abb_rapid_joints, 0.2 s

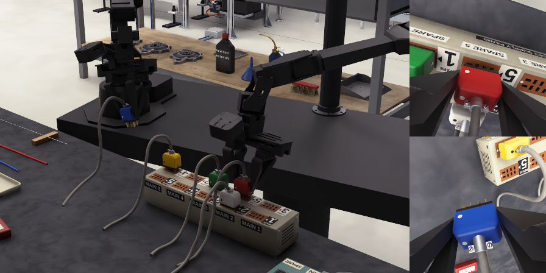R joints 38 -6 112 0 52 52, 373 -231 169, 30 22 -93, 20 94 29, 33. L joints 54 35 68 -8 68 45, 404 45 90, 20 -7 -98, 18 98 -3, 33. Camera 1427 526 678, -80 -44 -40, -48 88 -1
T_ROB_R: MoveAbsJ [37.6,-5.5,112.1,-0.4,51.7,52.0], vmax, fine, tool0;
T_ROB_R: g_MoveTo 32.8;
T_ROB_L: MoveAbsJ [53.6,34.5,67.9,-7.5,67.9,45.4], vmax, fine, tool0;
T_ROB_L: g_MoveTo 32.8;

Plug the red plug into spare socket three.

T_ROB_R: g_MoveTo 22.8;
T_ROB_L: MoveAbsJ [55.4,36.1,63.8,-10.1,71.8,47.0], vmax, fine, tool0;
T_ROB_L: g_MoveTo 28.0;
